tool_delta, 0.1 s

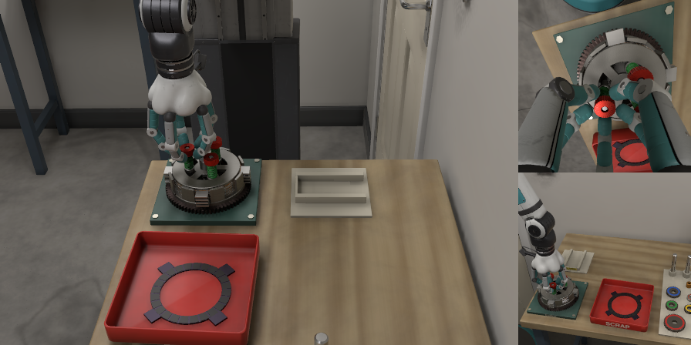R -155 611 907, 0 100 0, 33 0 -94, 30, tips 0 -23 146, 22 -7 146, 14 18 146, -13 19 147, -22 -7 146. Base. Camera 1562, -3 59 80, 100 5 0

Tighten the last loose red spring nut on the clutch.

R499500501500500448499t500500499i500500500m500500500r500500500l500500501 B500500500
